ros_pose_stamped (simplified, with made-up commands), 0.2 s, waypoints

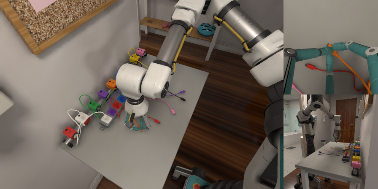R 447 -48 71, -4 1 -100, 96 -26 -4, 2, tips 0 -1 197, 10 4 199, -10 3 200. Base. Camera 277 201 681, 32 -53 -79, -88 -47 -4
pose: {position: {x: 0.4473, y: -0.0476, z: 0.0714}, orientation: {x: -0.795, y: -0.606, z: 0.011, w: 0.015}}
gripper: {position: 0.0022}
thumb: {thumb_x: 0.0000, thumb_y: -0.0009, thumb_z: 0.1972}
index: {index_x: 0.0103, index_y: 0.0038, index_z: 0.1993}
middle: {middle_x: -0.0102, middle_y: 0.0033, middle_z: 0.1996}
base: {forward: 0.0000, left: 0.0000, turn_left: 0.000}

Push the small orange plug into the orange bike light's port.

pose: {position: {x: 0.4751, y: -0.0404, z: 0.0703}, orientation: {x: -0.774, y: -0.628, z: -0.051, w: -0.062}}
gripper: {position: 0.0015}
thumb: {thumb_x: 0.0000, thumb_y: 0.0030, thumb_z: 0.1959}
index: {index_x: -0.0097, index_y: -0.0008, index_z: 0.1913}
middle: {middle_x: 0.0098, middle_y: -0.0016, middle_z: 0.1925}
base: {forward: -0.0001, left: 0.0005, turn_left: 0.000}
